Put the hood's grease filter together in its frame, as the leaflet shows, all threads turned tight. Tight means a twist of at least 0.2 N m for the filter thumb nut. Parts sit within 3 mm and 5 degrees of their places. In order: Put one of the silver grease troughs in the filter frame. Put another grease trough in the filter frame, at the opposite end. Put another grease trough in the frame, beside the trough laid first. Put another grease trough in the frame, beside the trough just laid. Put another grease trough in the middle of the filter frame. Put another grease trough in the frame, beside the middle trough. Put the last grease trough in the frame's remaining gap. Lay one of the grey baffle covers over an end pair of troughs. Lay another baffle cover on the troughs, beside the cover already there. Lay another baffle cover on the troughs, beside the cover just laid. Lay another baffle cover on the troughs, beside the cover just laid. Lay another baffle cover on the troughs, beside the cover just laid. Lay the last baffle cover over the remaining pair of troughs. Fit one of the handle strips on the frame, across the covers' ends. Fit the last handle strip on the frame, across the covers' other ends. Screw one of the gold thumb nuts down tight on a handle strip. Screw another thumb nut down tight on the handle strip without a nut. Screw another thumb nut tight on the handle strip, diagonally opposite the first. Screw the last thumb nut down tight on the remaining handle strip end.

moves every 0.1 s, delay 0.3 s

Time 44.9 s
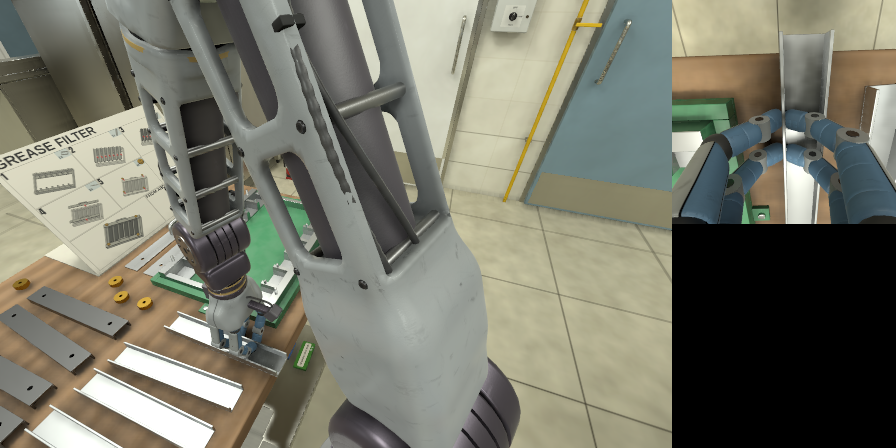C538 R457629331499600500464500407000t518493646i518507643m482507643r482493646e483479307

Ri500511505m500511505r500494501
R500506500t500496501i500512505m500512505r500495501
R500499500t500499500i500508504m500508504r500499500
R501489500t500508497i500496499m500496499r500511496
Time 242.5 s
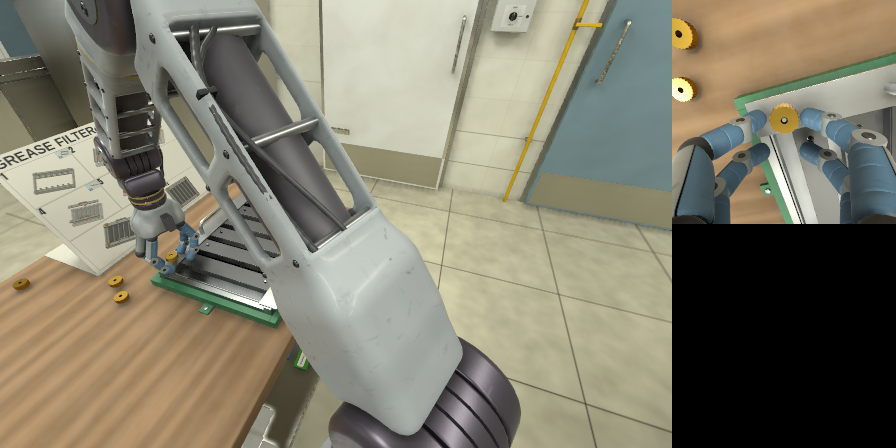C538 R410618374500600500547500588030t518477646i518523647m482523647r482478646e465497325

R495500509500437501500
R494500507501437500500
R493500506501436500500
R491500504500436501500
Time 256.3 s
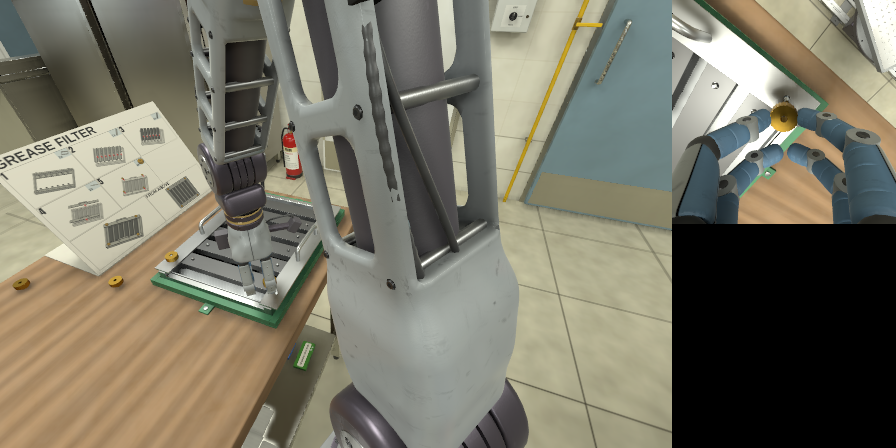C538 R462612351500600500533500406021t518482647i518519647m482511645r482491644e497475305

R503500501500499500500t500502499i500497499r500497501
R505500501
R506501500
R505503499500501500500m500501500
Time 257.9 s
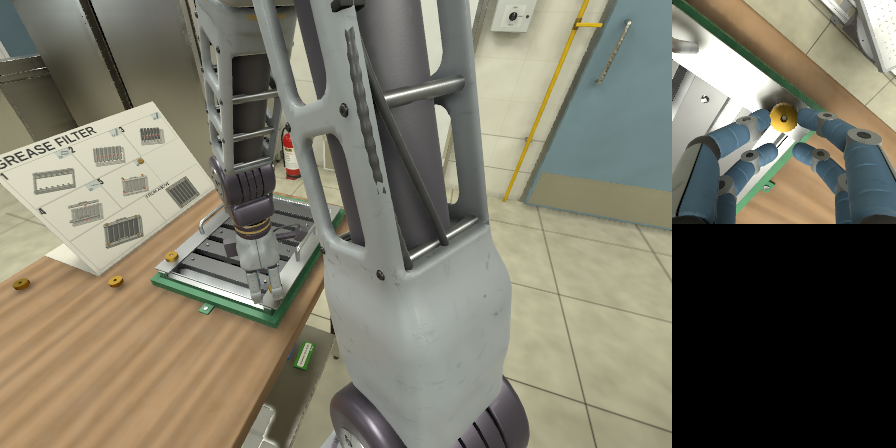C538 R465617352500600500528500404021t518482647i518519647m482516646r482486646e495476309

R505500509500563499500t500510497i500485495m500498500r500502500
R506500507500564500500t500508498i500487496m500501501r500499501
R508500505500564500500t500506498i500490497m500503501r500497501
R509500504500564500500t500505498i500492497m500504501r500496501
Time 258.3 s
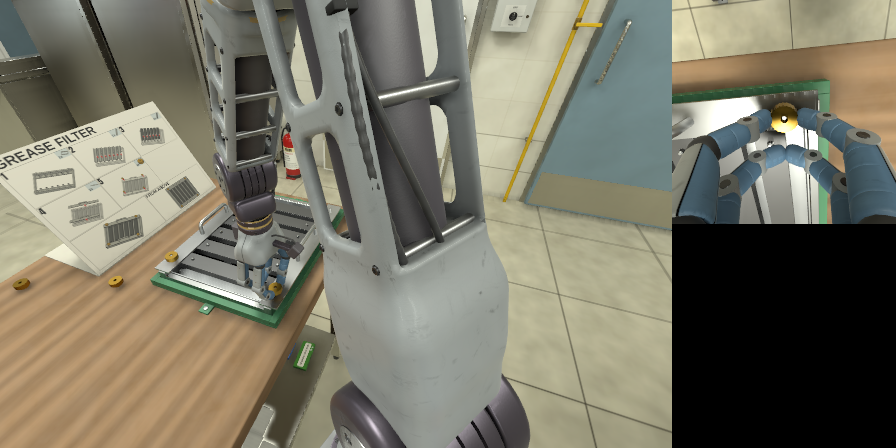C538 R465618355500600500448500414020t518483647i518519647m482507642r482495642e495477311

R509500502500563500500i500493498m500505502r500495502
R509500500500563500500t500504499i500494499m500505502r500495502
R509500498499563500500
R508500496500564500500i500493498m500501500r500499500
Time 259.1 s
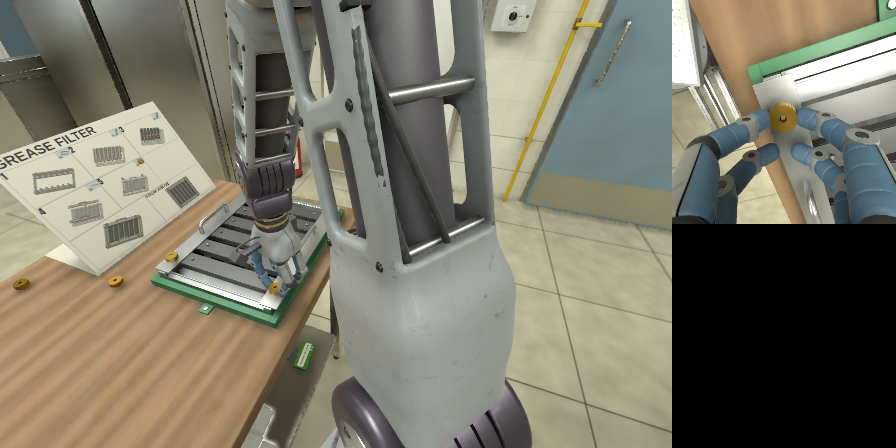C538 R472618356500600500427500568021t518481647i518518647m482514645r482488645e498477311

R499501491500563500500t501507497i499492497m500498499r500502499
R497500491500563500500m500497499r500503499
R495500492500564500500t500508497i499491497m500496498r500504498
R493500493500564500500t500511497i499487496m500493498r500507498
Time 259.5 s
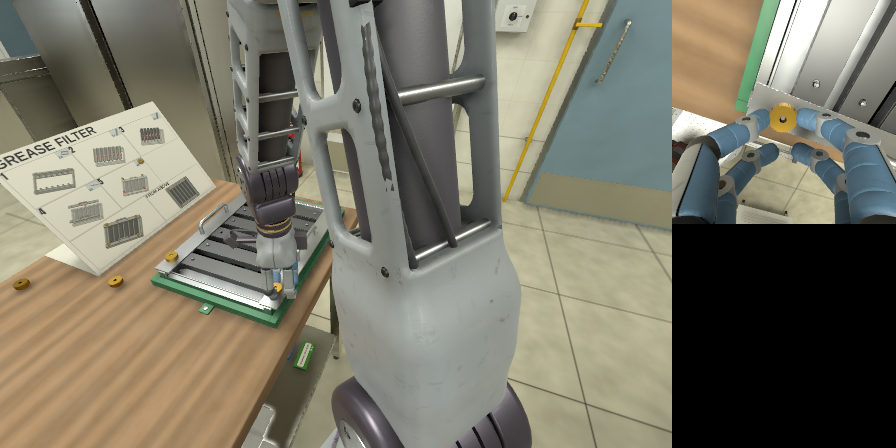C538 R473618352500600500507500600021t518481647i518518647m482514646r482487645e499476309

R492500495500564500500t500513495i499484494m500491496r500509496
R491500496500564500500m500493497r500507497
R490500499500564500500t500510497i499487496m500499500r500501500
R490500501500564500500t500507498i499490497m500502501r500497501
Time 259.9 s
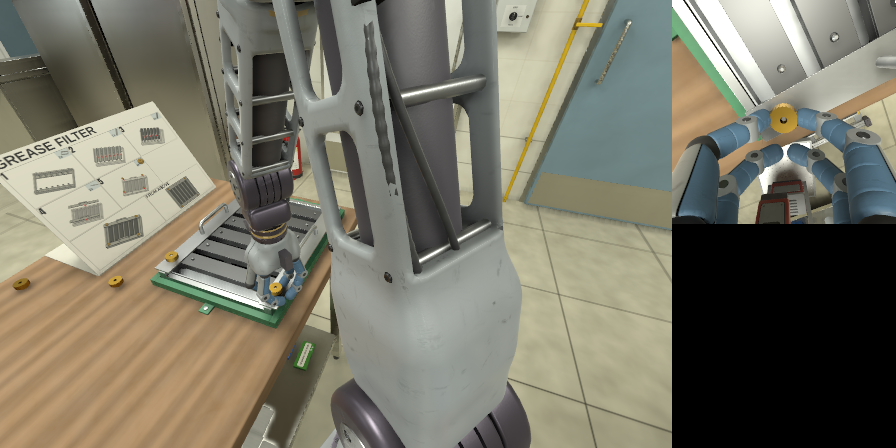C538 R471618349500600500582500557020t518482647i518518647m482509644r482493643e498475307

R491500503500563500500t500506499i499491498m500504502r500496502
R492500504499559500500t500504499i499493498m500505502r500495502
R495501503499539500500i499494498m500505502r500495502
R498501502500517500500t501503498i499494498m500504501r500496501
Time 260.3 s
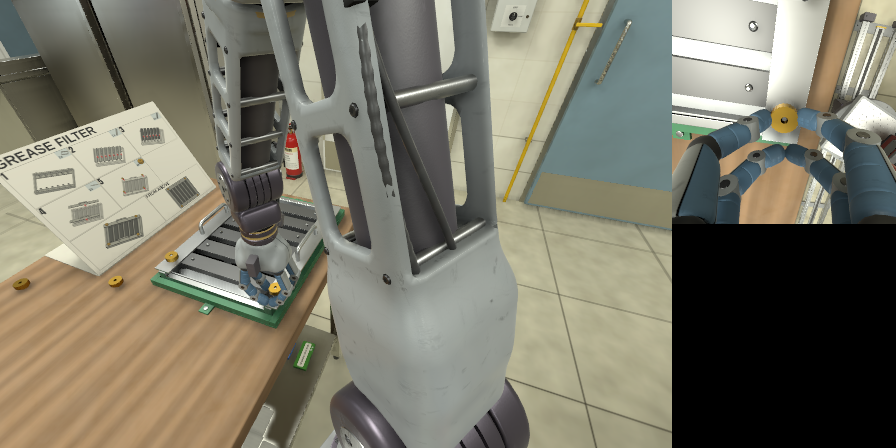C538 R467618349500600500596500472020t518482647i518519647m482508643r482493643e497476307

Rt501503499i499495499m500504501r500497501
Rt500502499i499495499r500497501
Rt500504499i499493498m500500499r500500499
R502500499500486500500t500502500i500496499m500499500r500501500
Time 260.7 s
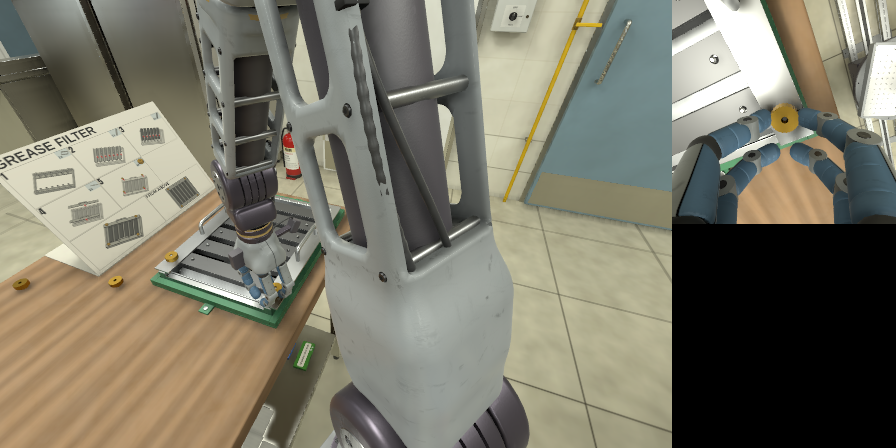C538 R466618350500600500574500432021t518482647i518520647m482514645r482488645e495476308

R505500497500463500500t501500500i500499500
R508500496500444500500t500499500i500501500m500500501r500499500
R510501498500437500500m500501500
R510501500500437500500t500499500i500501500m500502500r500498500
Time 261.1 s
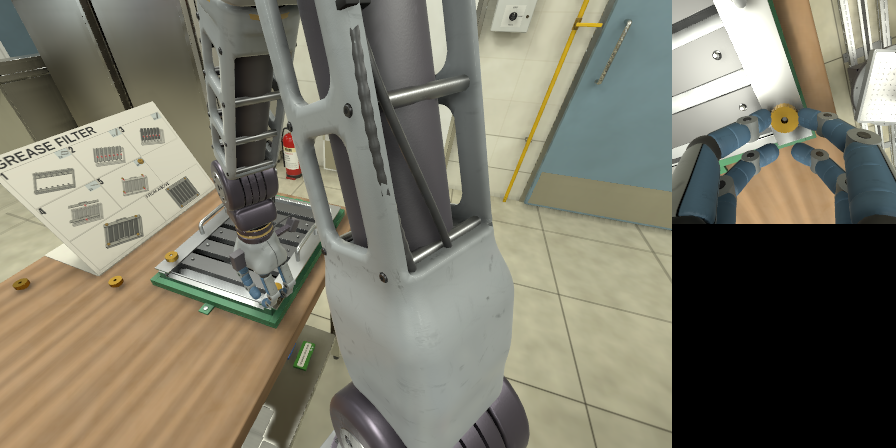C538 R466618349500600500582500442022t518482647i518520647m482514645r482487645e496476308

R510500501500437500500t500499500i500502500m500502500
R509500503500436500500t500496499i500505500m500505500r500495500
R508500506500436501500t500495499i500503500
R505500508500436501500t500497499m500504500r500496500
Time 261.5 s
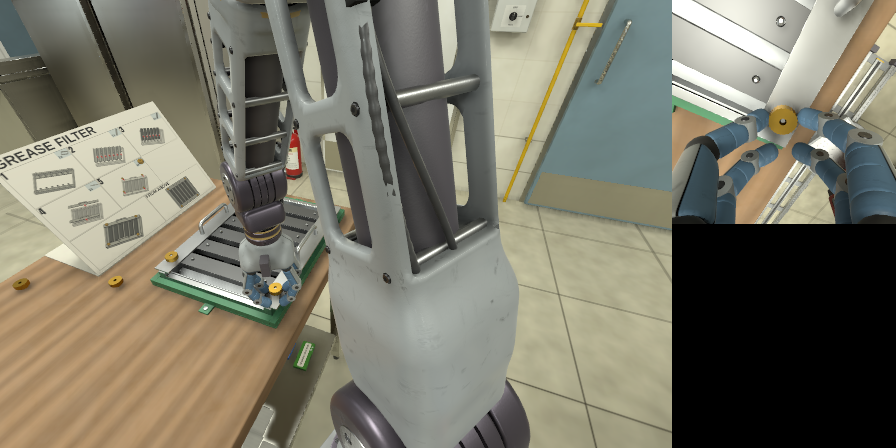C538 R470618349500600500597500524025t519480647i518521647m482515646r482486645e497476307

R504500509500436500500t500499500m500503501r500495501
R502500509500436500500t500501500i500499499m500503500
R501500509500436500500m500502500
R498500509500437500500t500501500m500502500r500498500
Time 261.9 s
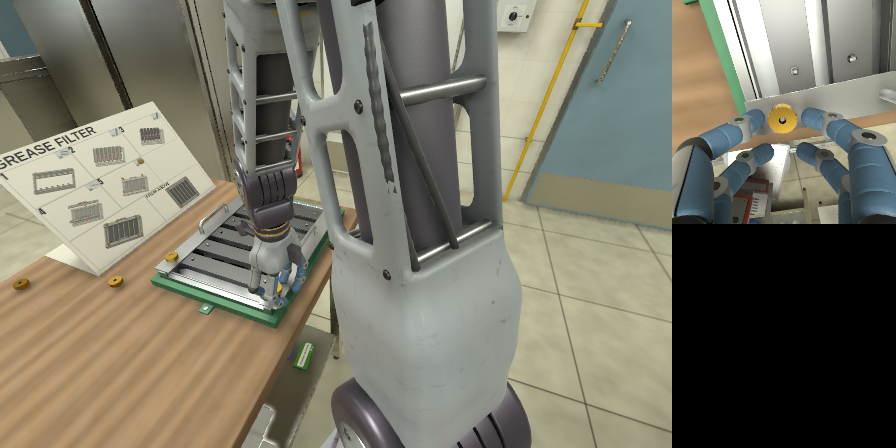C538 R473618351500600500542500591033t519475646i518524647m482520646r482482645e499475308

R496501509500437500500
R494501508500436501500r500499500
R493500506500436501500
R492500505500436500500
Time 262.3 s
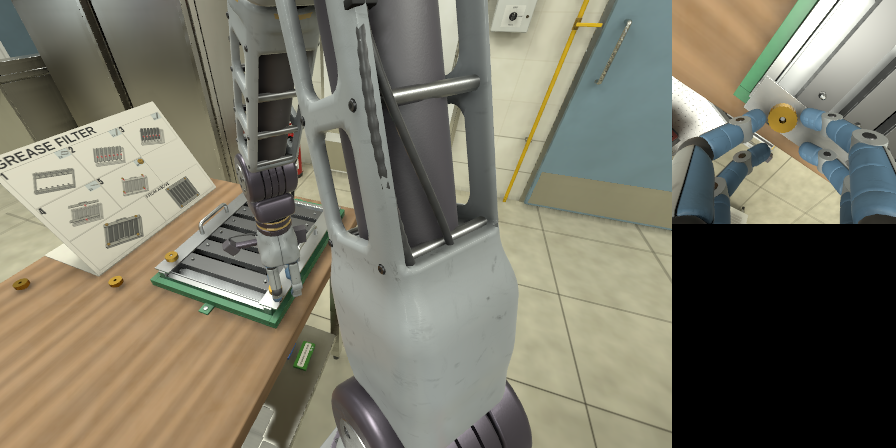C538 R473618355500600500456500590030t519476647i518523646m482522646r482478646e498476310

R491500503501436500500
R490501500500436501500
R490500498500437501500
R491500497500437500500
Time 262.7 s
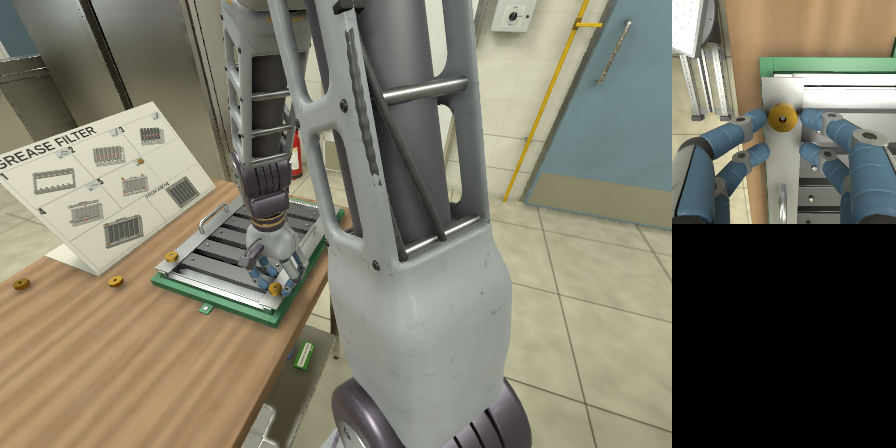C538 R470618357500600500402500521030t519477647i518523646m482523646r482478646e497477312

R492499494501437500500
R494500492500436500500t500503500i500497500m500497500r500502500
R496500491500436501500t500505500i500496500m500496500r500504500
R497500491500436501500i500496500
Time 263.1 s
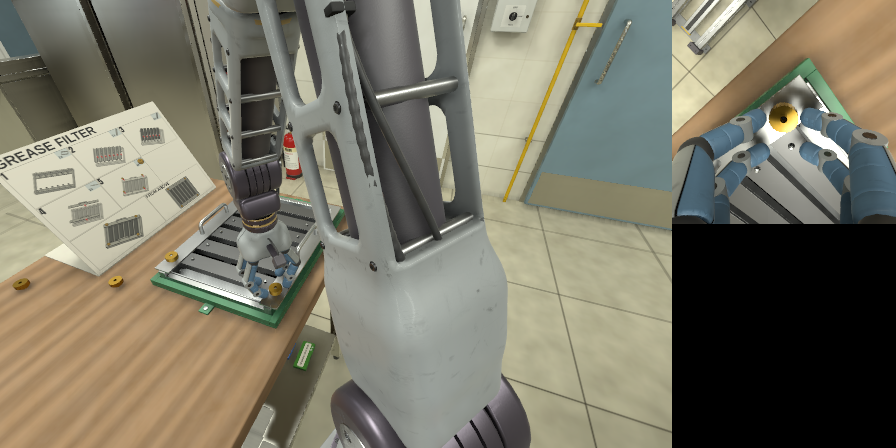C538 R466618356500600500422500438030t519477647i518523646m482523646r482478646e495478312

R499500491500437500500t500504500i500496500m500496500r500504500
R500501495500463500500t500506498i500492498m500492498r500507498
R500501502500510500500t500519491i500472487m500474488r500526488
R501500507500548500500t500530483i500457473m500461475r500539475
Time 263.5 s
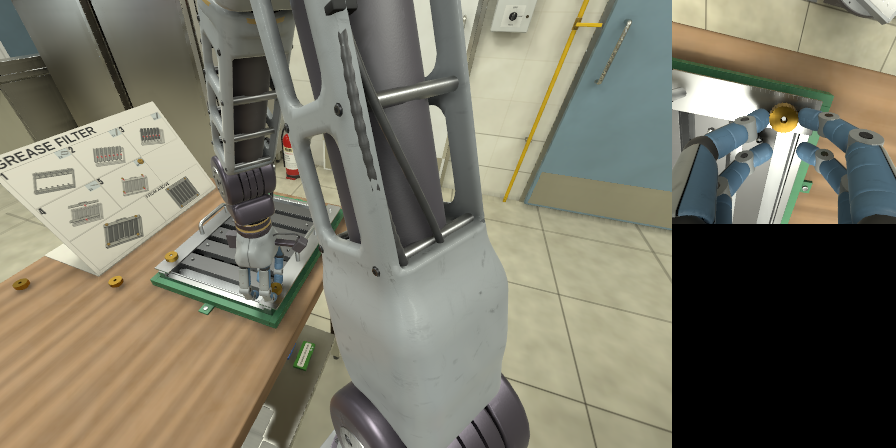C538 R464618353500600500500500400023t519481647i518520647m482519646r482481646e494477310

R502500509500562500500i500458474m500468479r500532479
R504500509500564500500t500527486i500461478m500476486r500524486
R505499508500564499500t500525488i500464481m500479489r500521489
R507499507500564499500t500524489i500465482m500480490r500520490
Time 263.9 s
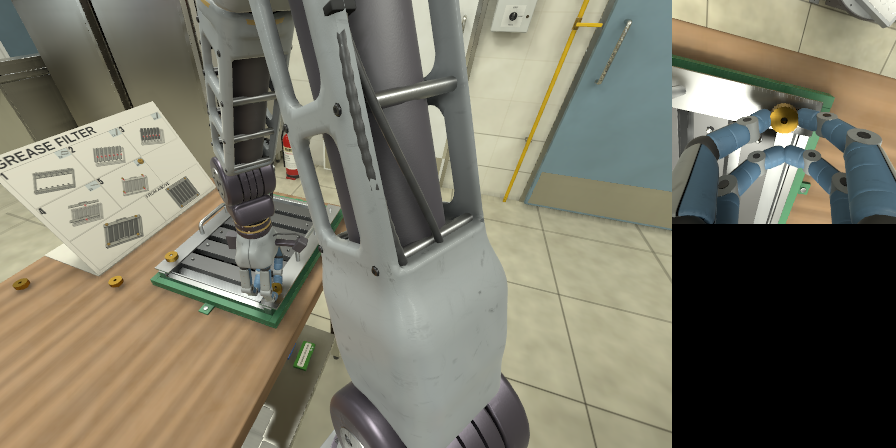C538 R464618354500600500480500402018t519483645i518518646m482505640r482495640e494477310

R508500505500564500500t500523490i500467483m500482490r500518490
R509500503500564500500t500521491i500469485m500484491r500516491
R509499501500563500500t500519492i500473487m500487493r500513493
R509500499500563500500t500517493i500476489m500490495r500510495
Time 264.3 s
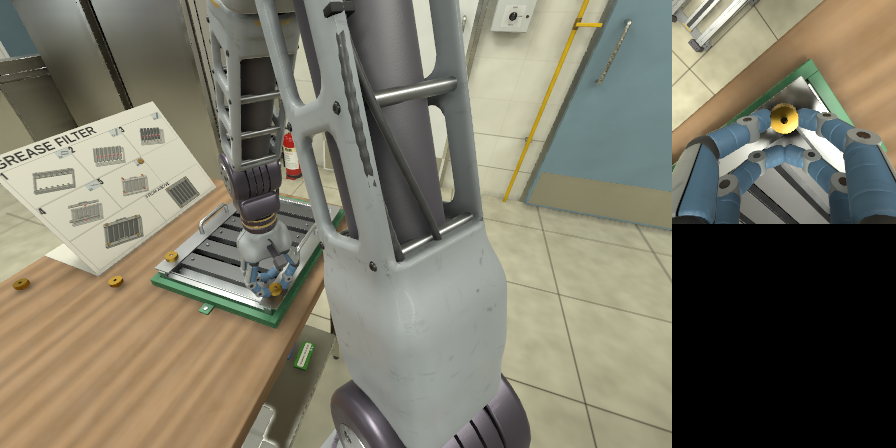C538 R467618357500600500411500454019t519483646i518518646m482505642r482495642e495478312

R509500497500564500500t500515494i500478491m500492496r500507496
R507500495499564500500t500514494i500480492m500494497r500506497
R506500493500564500500t500514495i500481493m500495498r500505498
R505500492500564499500t500514495i500482493
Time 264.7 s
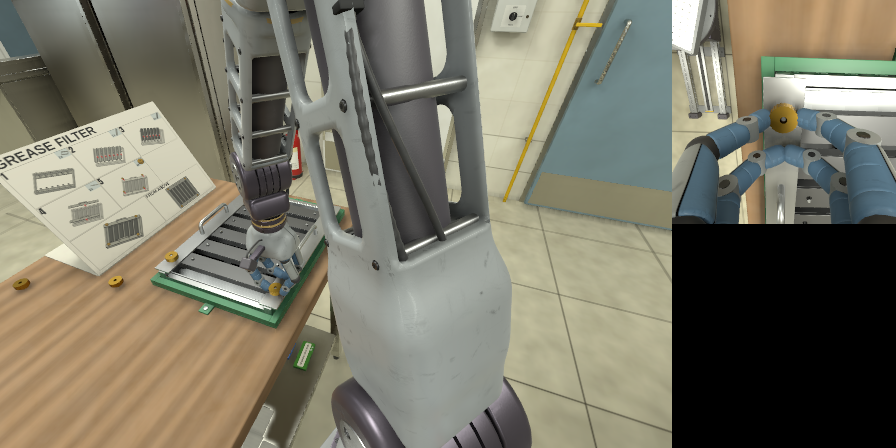C538 R471618357500600500408500540019t519482646i518518646m482505642r482494642e497477312

R503500491500564499500i500481492m500494497r500507497
R500500491500564500500
R498500491500564500500t500514495i500483493m500495498r500505498
R497500491500564500500t500513495i500484494m500496498r500504498
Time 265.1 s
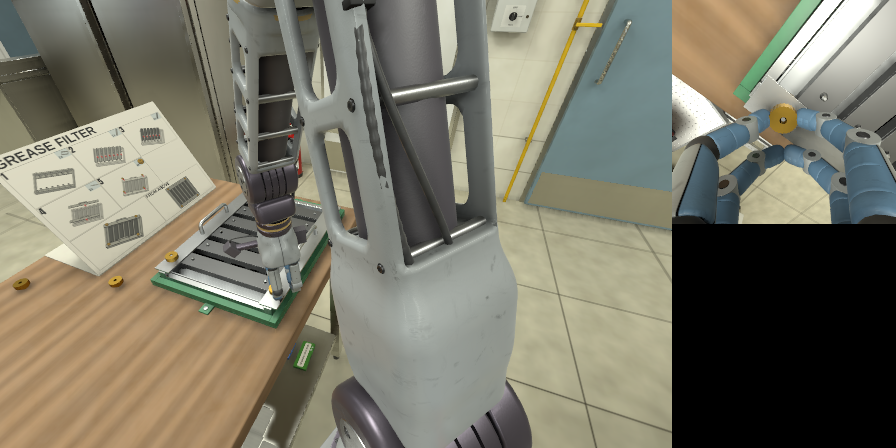C538 R473618354500600500474500597020t519482646i518518646m482506642r482494642e498476310

R495500492500564500500t500512496i500485495m500497499r500503499
R493500494500564500500m500498499
R491500495500563500500i500486495r500502499
R491500497500563500500t500511496m500498499
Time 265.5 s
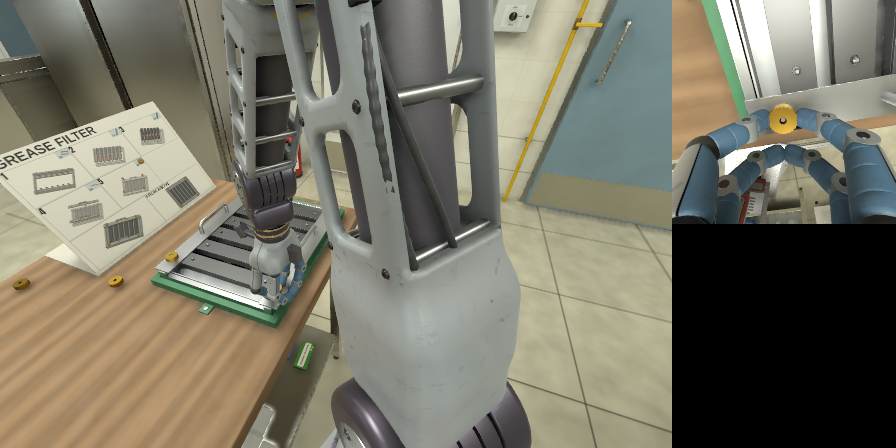C538 R472618350500600500559500581020t518482646i518518646m482506642r482494642e498476308

R490500499500564500500t500510497i500487496m500499500r500501500
R491500502499564500500t500505498i500493498r500501500
R491501504499564500500t501500500i500499500m500499500r500501500
R493501504500551499500t500499500i500500499m500500499r500500499
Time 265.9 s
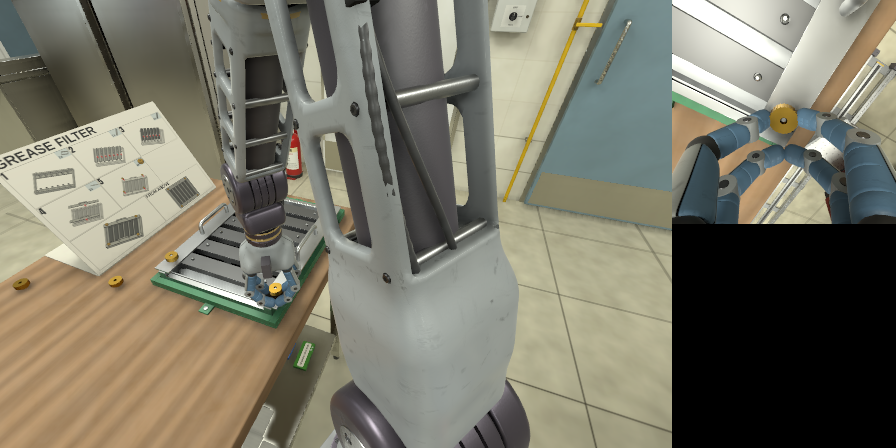C538 R469618348500600500600500506020t518482647i518518646m482507643r482493642e497476307

R496500502500527499500t500499500m500501500r500499500
R499500500500508500500t500499500i500500499
Rt500499500i500501500m500502500r500498500
Rt500495499i500504500m500506500r500495500
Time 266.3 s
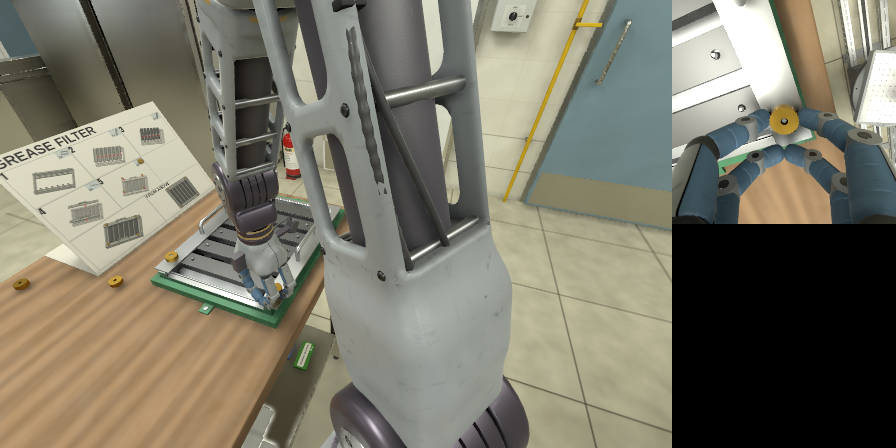C538 R466618350500600500575500434023t518481647i518520647m482507643r482493643e495476308

Ri500505500m500511502r500490502
Rt500497500i500503500m500511503r500489503
R502500499500489500500t500500501i500500501m500509503r500490503
R505500498500465500500t500501500i500499500m500506502
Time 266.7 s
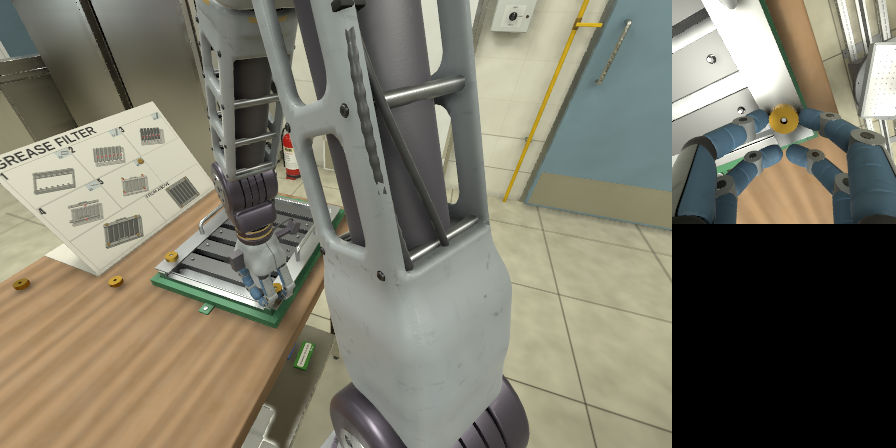C538 R466619349500600500574500432029t518478646i518522646m482511643r482489643e495476308

R508500497500446500500
R509500497500438500500r500498501
R510500499500436501500
R510500501500436501500
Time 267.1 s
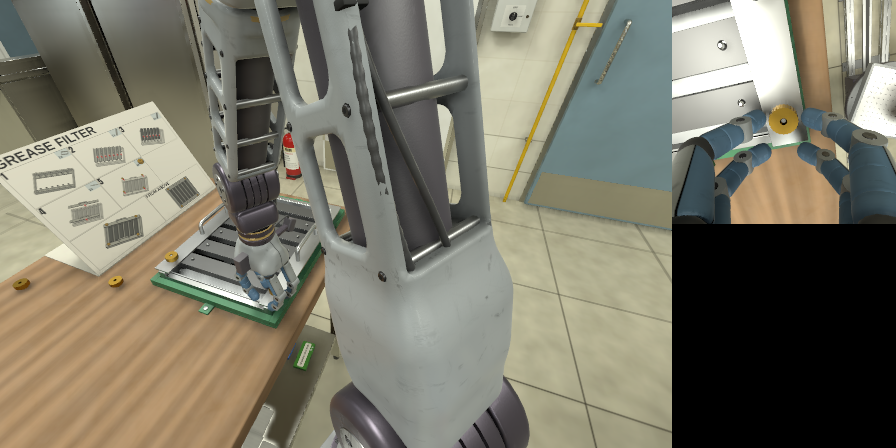C538 R467619349500600500591500458031t518477647i518524647m482521646r482479646e495476308

R509499504500436500500
R507499506500436500500
R506500507500436500500
R505501508500437500500
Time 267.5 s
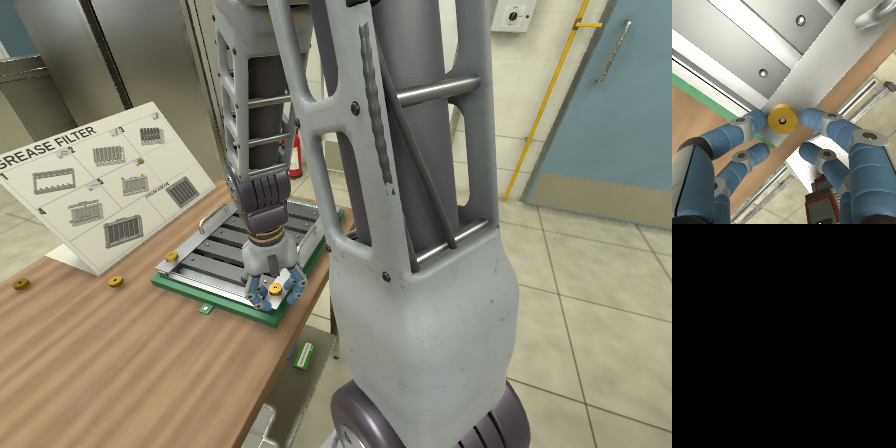C538 R471618349500600500590500543030t518477646i518523646m482522646r482477647e498476307

R503500509500437500500
R500500510500436501500
R498500509500436501500
R496500509500436500500
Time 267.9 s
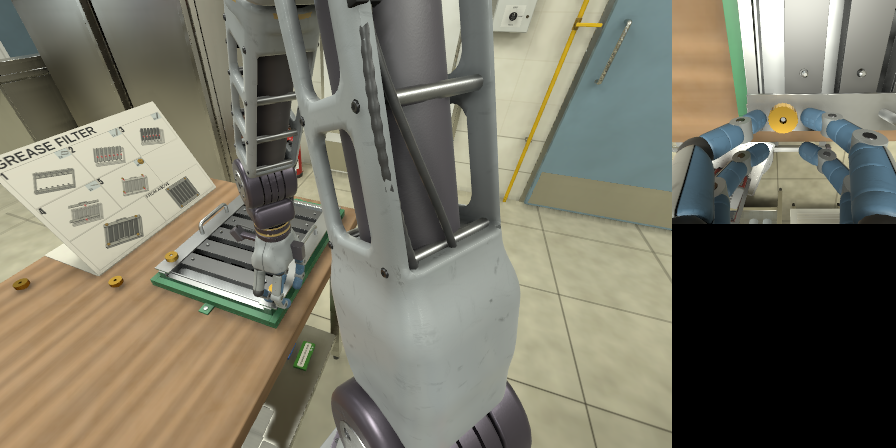C538 R473618352500600500523500597030t518477646i518523646m482522646r482477647e498476309

R494500508501436500500
R493500506500436500500
R492500505500437500500
R491500503500437500500
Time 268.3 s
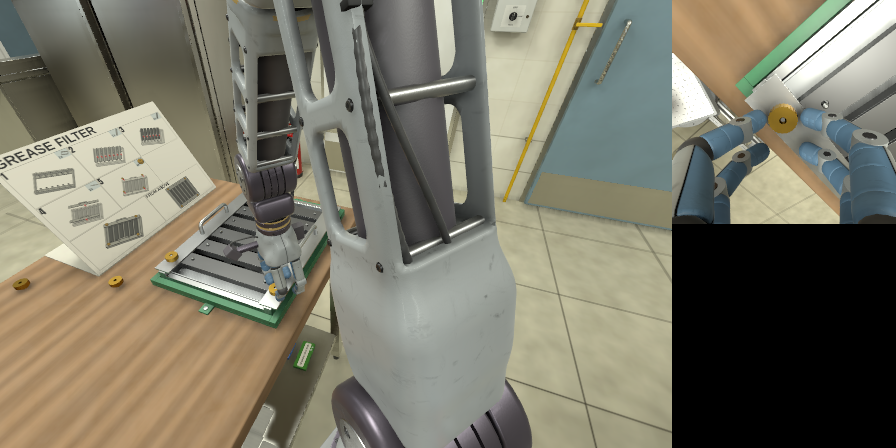C538 R472618355500600500438500579030t518477646i518523646m482522646r482477647e498477311

R490500500500437501500
R490500498500436501500
R491500497500436500500
R492500495500436500500
